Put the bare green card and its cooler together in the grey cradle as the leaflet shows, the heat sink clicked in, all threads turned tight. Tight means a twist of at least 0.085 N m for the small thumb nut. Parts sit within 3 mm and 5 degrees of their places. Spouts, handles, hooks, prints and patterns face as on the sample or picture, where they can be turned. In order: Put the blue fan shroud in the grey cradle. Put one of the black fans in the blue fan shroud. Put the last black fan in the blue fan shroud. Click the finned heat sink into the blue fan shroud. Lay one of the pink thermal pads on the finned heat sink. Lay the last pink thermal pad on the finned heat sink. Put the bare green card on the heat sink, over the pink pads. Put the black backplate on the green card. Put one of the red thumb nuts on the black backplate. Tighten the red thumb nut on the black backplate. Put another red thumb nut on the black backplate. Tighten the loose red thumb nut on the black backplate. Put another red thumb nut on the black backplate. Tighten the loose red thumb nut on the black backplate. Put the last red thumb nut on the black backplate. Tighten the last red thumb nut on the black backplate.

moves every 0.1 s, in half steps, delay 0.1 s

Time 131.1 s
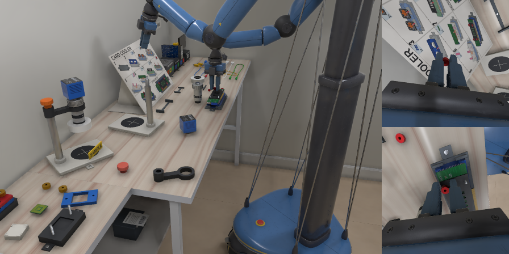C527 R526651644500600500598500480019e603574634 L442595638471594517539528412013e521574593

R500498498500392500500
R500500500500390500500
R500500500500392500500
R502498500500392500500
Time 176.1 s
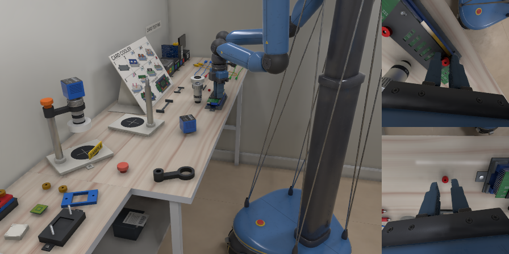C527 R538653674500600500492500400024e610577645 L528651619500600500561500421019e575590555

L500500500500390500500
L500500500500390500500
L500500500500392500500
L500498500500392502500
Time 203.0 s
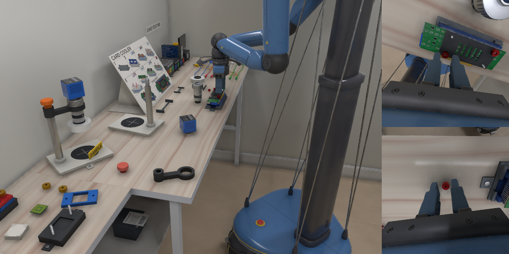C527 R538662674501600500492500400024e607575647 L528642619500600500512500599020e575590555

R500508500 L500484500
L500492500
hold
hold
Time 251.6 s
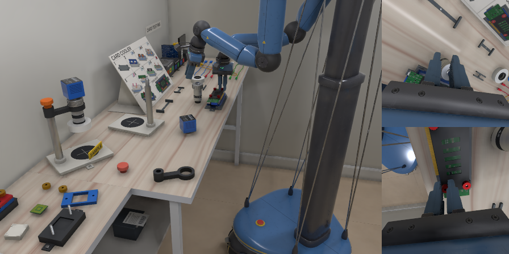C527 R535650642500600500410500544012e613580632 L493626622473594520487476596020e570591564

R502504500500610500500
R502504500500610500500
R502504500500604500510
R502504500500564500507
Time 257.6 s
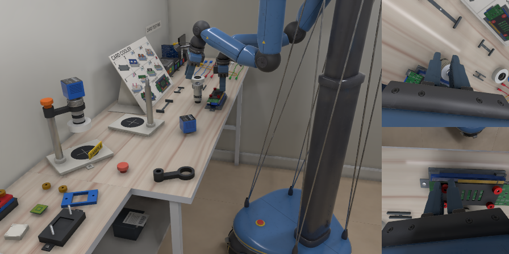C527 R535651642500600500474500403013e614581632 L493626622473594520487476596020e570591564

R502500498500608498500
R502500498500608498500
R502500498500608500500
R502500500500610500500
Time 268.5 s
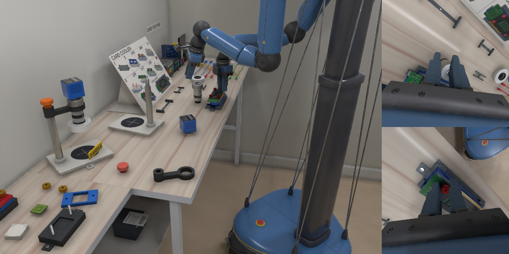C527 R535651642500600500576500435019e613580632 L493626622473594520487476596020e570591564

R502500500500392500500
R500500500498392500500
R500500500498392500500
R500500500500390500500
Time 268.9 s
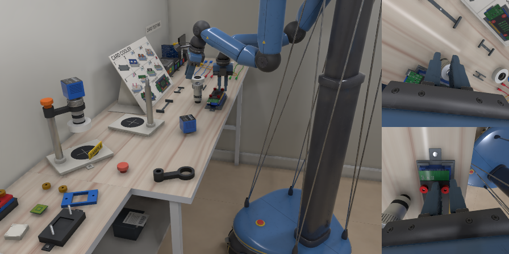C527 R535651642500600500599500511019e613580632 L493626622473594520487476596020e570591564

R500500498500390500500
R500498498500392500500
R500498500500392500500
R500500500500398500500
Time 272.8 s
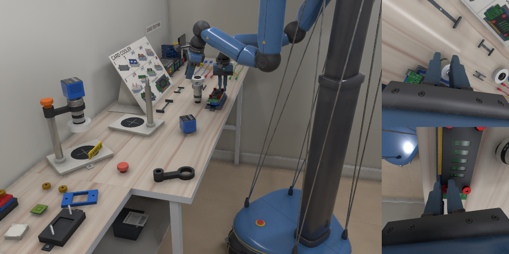C527 R535651641500600500403500525013e613580632 L493626622473594520487476596020e570591564

R502498500500610500500
R502498500500608500500
R500498500500608500500
R500498500500602500510
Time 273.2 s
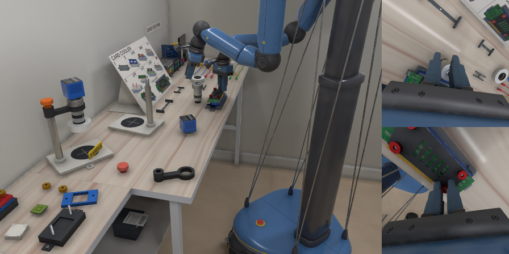C527 R535651642500600500463500593013e613581632 L493626622473594520487476596020e570591564

R500498500500564500506
hold
hold
hold
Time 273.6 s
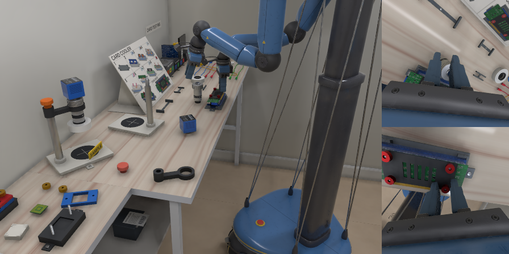C527 R535651642500600500490500600023e613580632 L493626622473594520487476596020e570591564

hold
R502500500500492500500
R502500500500454500500
R500500500500412500500
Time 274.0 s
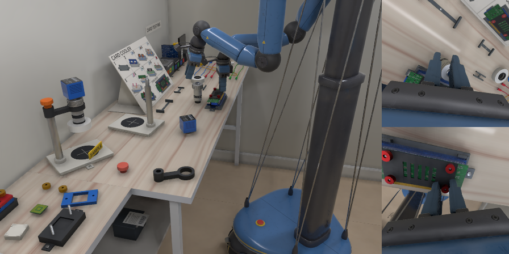C527 R535651642500600500483500599019e613581632 L493626622473594520487476596020e570591564

R500500500500394500500
R500500500500392500500
R500500500500392500500
R500500500500392500500
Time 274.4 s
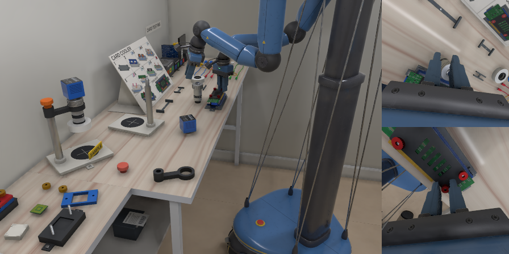C527 R535651642500600500412500548019e613580632 L493626622473594520487476596020e570591564

R500498500500390500500
R500498500500392500500
R502500500500392500500
R502500500500392500500
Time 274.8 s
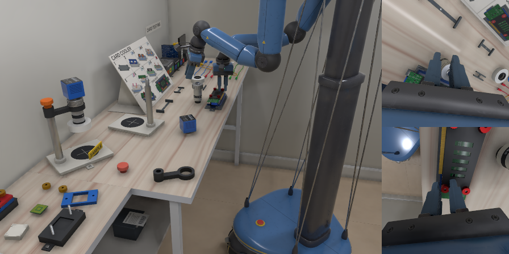C527 R535651642500600500403500477019e614581632 L493626622473594520487476596020e570591564

R500500500500390500500
R500500500500390498500
R500500500500392498500
R500498500500392500500
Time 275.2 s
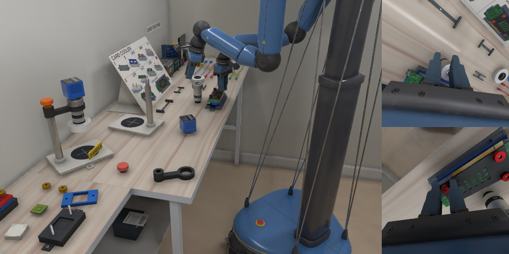C527 R535651642500600500452500412019e613580632 L493626622473594520487476596020e570591564

R500498500500392500500
R500500500500390500500
R500500500500390500500
R500500500500392500500
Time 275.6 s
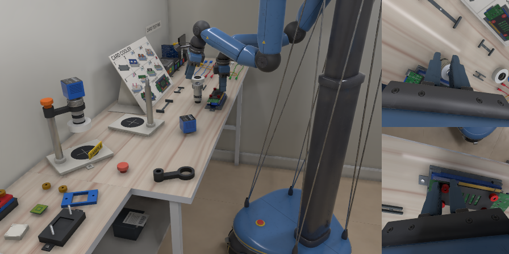C527 R535651642500600500533500406019e613581632 L493626622473594520487476596020e570591564

R500500500500392500500
R500498500500392500500
R502498500500392500500
R502500500500390500500
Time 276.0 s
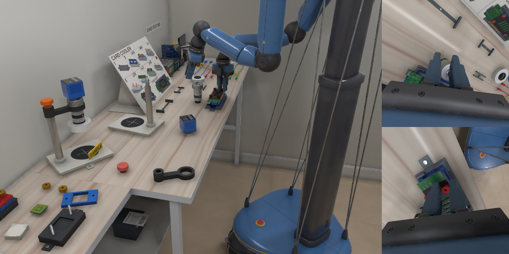C527 R535651642500600500592500461019e614581632 L493626622473594520487476596020e570591564

R500500500500390500500
R500500500500392500500
R500500500500392500500
R500500500500392500500
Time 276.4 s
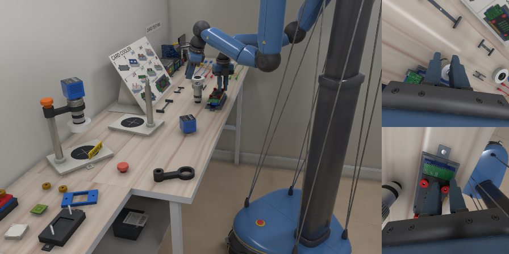C527 R535651642500600500591500542019e614581632 L493626622473594520487476596020e570591564

R500498500500392500500
R500498500500398500500
R500500500500436500500
hold
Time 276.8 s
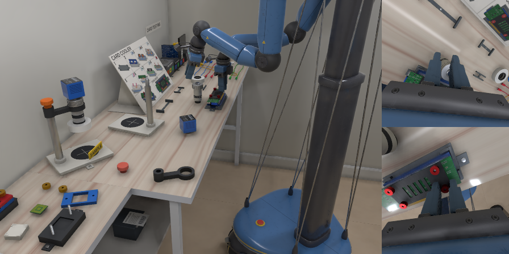C527 R535651642500600500536500593019e613581632 L493626622473594520487476596020e570591564

R500498500500498500500
R500498500500500500481
hold
hold
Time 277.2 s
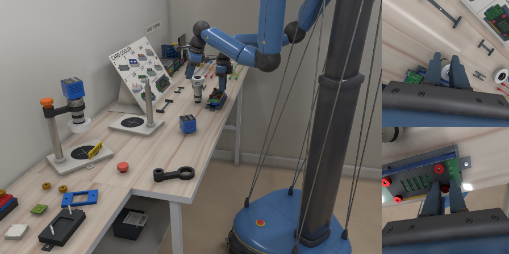C527 R535651642500600500533500594019e613581632 L493626622473594520487476596020e570591564

hold
hold
hold
R500500500500546500500
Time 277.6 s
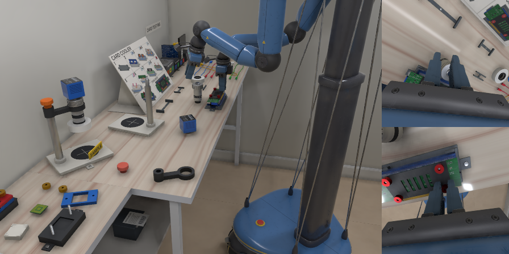C527 R535651642500600500533500594012e613581632 L493626622473594520487476596020e570591564

R500500500500592500500
R500500500500608500500
R500500500500610500500
R500500498500608500500
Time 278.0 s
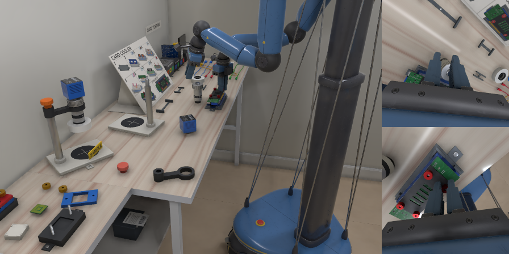C527 R535651642500600500589500545012e613581632 L493626622473594520487476596020e570591564

R500500498500608500500
R500500500500608500500
R500500500500608500500
R500500500500610500500
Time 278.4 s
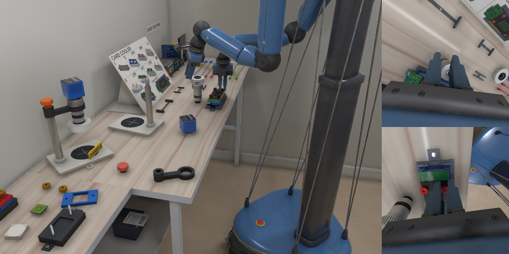C527 R535651642500600500593500465012e613581632 L493626622473594520487476596020e570591564

R500500500500610500500
R500500500500608500500
R500500500500608500500
R500500500500610500500
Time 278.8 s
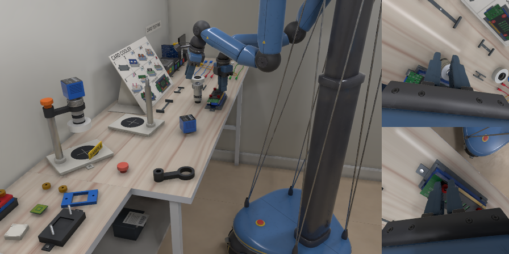C527 R535651642500600500536500407012e614581632 L493626622473594520487476596020e570591564

R500500500500610500500
R500500500500608500500
R500500500500608500500
R500500500500610500500
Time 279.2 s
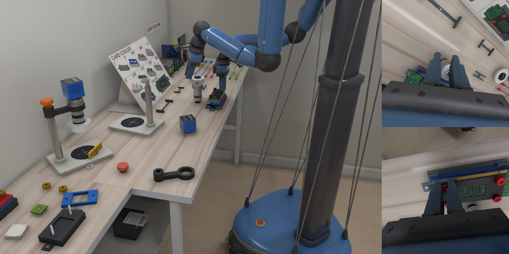C527 R535651642500600500455500411012e614581632 L493626622473594520487476596020e570591564

R500500500500610500500
R500500500500608500500
R500500500500608500500
R500500500500608500500
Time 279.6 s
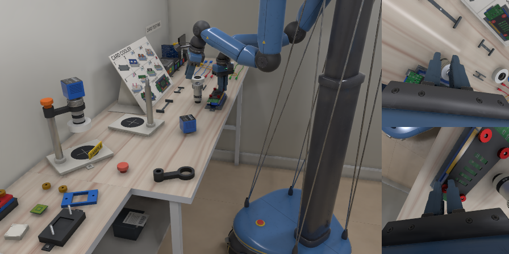C527 R535651642500600500404500473012e614581632 L493626622473594520487476596020e570591564

R500500500500608500500
R500500500500610500500
R500500500500610500500
R500500500500610500500
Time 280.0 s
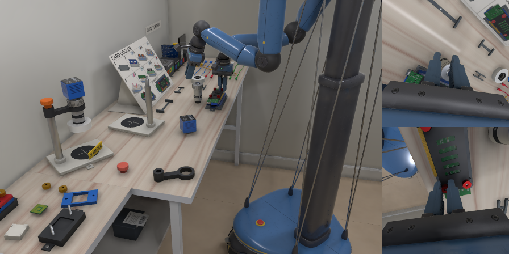C527 R535651641500600500415500553012e613581632 L493626622473594520487476596020e570591564

R500500500500612500500
R502500500500612500500
R502500500500602500510
R500500500500562500506
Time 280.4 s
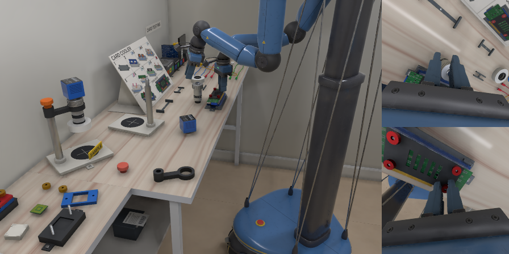C527 R535651642500600500486500599012e613581632 L493626622473594520487476596020e570591564

R500500500500522500500
hold
R500500500500494500500
R500498500500460500500
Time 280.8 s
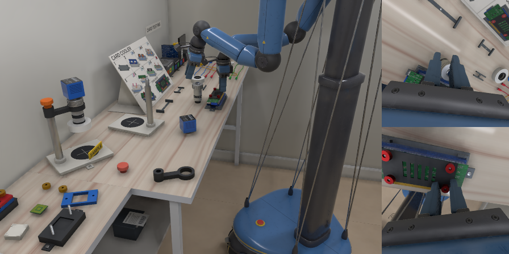C527 R535651642500600500488500599019e613580632 L493626622473594520487476596020e570591564

R500498500500424500500
R500500500500408500500
R500500500500404500500
R500498500500404500500
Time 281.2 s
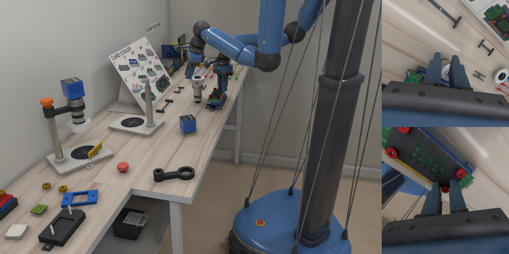C527 R535651642500600500431500572019e613580632 L493626622473594520487476596020e570591564

R500498500500404500500
R502500500500404500500
R500500500500412500500
R500500500500446500500
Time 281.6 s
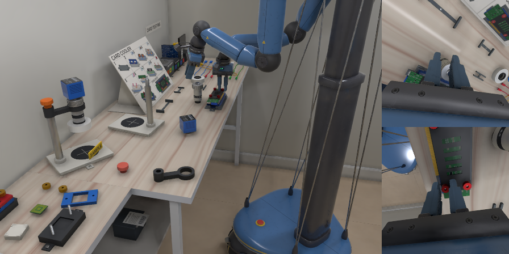C527 R535651642500600500400500509019e614581632 L493626622473594520487476596020e570591564

hold
hold
R500498500500500500481
hold
hold
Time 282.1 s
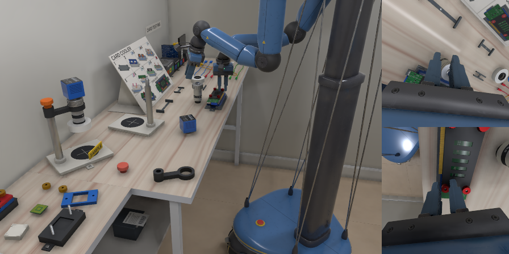C527 R535651642500600500400500500013e614581632 L493626622473594520487476596020e570591564

hold
hold
hold
R500500500500506500500
R500500500500538500500
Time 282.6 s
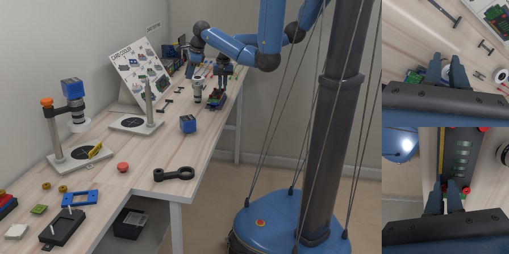C527 R535651642500600500400500502012e613581632 L493626622473594520487476596020e570591564

R500500500500576500500
R500500500500590500500
R500502500500586500500
R500502500500554500500
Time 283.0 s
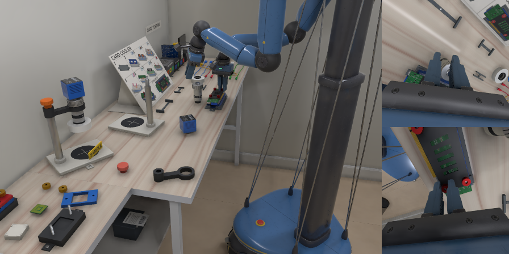C527 R535651642500600500419500558012e613580632 L493626622473594520487476596020e570591564

hold
hold
hold
R500500500500520500500
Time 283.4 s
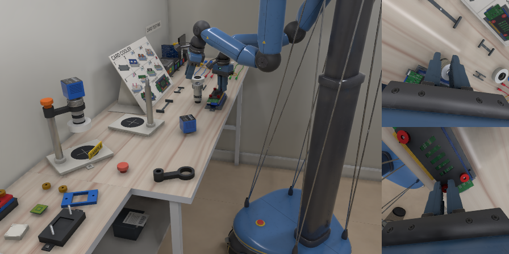C527 R535651642500600500423500564012e613580632 L493626622473594520487476596020e570591564

R500500500500536500500
R500500500500528500500
hold
hold
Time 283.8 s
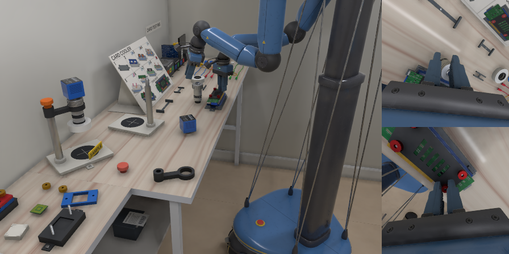C527 R535651642500600500436500577013e613580632 L493626622473594520487476596020e570591564

R500500500500500500510
R500500500500500500508
hold
hold
hold
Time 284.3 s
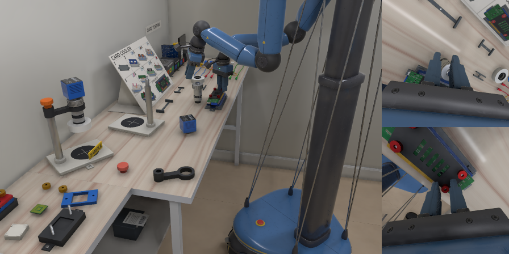C527 R535651642500600500436500577020e613580632 L493626622473594520487476596020e570591564

hold
L500498498502500502540
R500494500 L498498490502500502540
R502486500 L498498480500500500540
R502476500 L498494464500500498540
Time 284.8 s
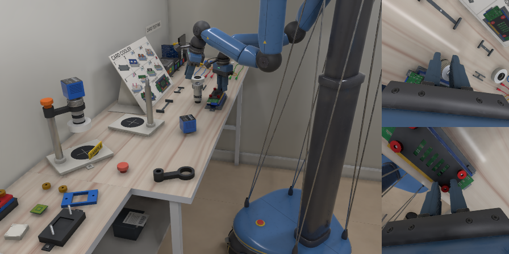C527 R535650642500600500436500577020e614581632 L492626620473594521488475596020e571591563

R502468500500500502540 L495492448500500500540
R505462505501500506540 L491492443500500500540
R512458510500500508540 L494492446498500500531
R520460516501500514540 L495492460
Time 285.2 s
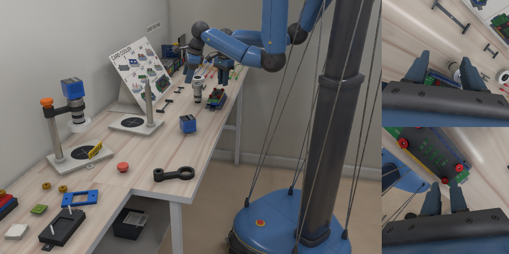C527 R536641643496600500436497577026e618583632 L491624608473594521488475596067e576591562

R528464523503500522540 L496496474
R533468529504500528535 L499498488
R536468533505500530500
R535472529504500528500
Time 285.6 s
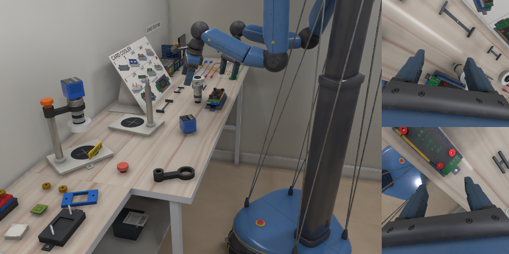C527 R543634649477597503438483576075e634589632 L491624605473594520488476596075e577591562

R530476524503500524500
R520482518502500516500
R513488511500502510500
hold
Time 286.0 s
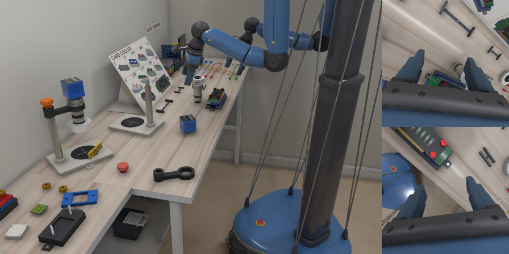C527 R549629653463593504441473577075e645591630 L491624605473594520488476596075e577591562

R500500502500500502500
hold
hold
hold
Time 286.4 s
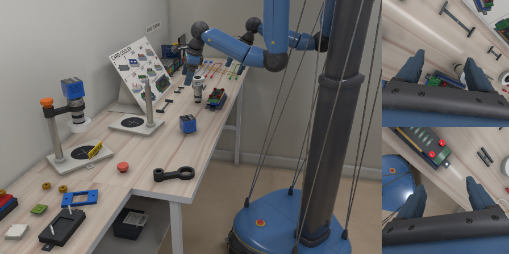C527 R548629653463593504441473576075e646591630 L491624605473594520488476596075e577591562

hold
hold
hold
hold
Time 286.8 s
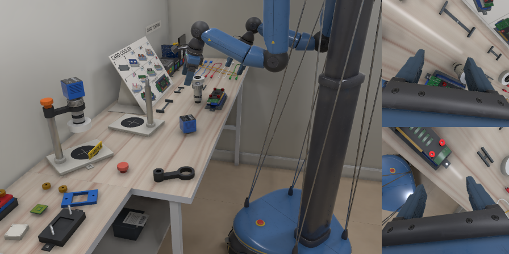C527 R548629653463593504441473576075e646591630 L491624605473594520488476596075e577591562

hold
hold
hold
hold
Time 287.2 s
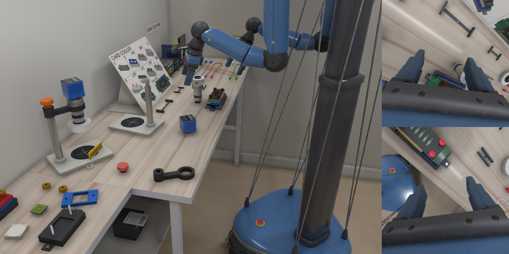C527 R548629653463593504441473576075e646591630 L491624605473594520488476596075e577591562

done
